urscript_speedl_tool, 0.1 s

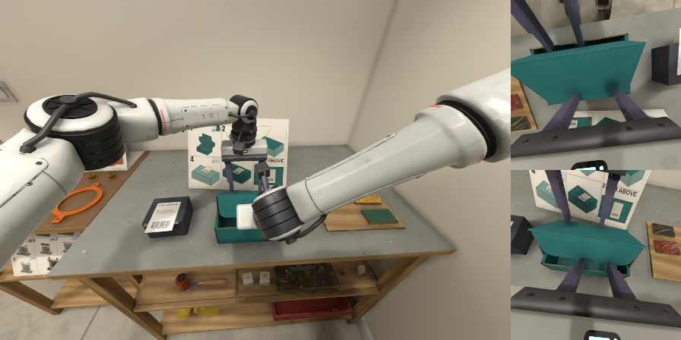R 23 398 322, -4 79 61, 100 0 7, 54. L -32 391 445, 0 100 1, -100 0 -6, 83. Base. Head 8 36. Camera 513, 0 59 81, 100 0 0

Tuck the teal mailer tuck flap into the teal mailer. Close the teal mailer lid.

speedl(in_tool([-0.023, -0.003, 0.003, 0.00, 0.00, 0.00]), a=5) # right
rq_move(147) # right
speedl(in_tool([0.013, 0.005, 0.019, 0.00, 0.00, 0.00]), a=5) # left
rq_move(89) # left
set_base([0.000, 0.000, 0.00])
set_head([0.00, 0.00])
